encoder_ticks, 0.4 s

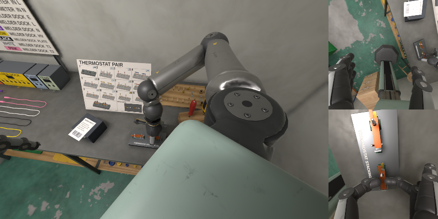R joints 82 64 -108 135 -73 -21 -140, 327 -274 45, 2 1 -100, 46 -89 0, 5, tips 0 -13 129, 23 94 136, 0 10 131, -23 87 141. L joints 147 28 -111 121 -71 46 -88, 398 102 402, 0 0 -100, 0 -100 0, 126, tips 0 76 145, 23 -74 147, 0 -74 147, -23 -74 147. Torso joints 776. Base. Head -52 52. Camera 100 -60 675, 38 -48 -79, -79 -62 0
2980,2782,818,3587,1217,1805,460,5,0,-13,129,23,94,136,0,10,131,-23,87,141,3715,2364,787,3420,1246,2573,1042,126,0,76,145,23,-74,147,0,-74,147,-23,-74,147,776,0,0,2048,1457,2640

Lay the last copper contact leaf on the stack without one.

2972,2781,815,3583,1224,1797,454,0,0,-10,127,23,94,137,0,5,128,-23,87,141,3715,2364,787,3419,1246,2573,1042,126,0,76,145,23,-74,147,0,-74,147,-23,-74,147,776,0,0,2048,1457,2640
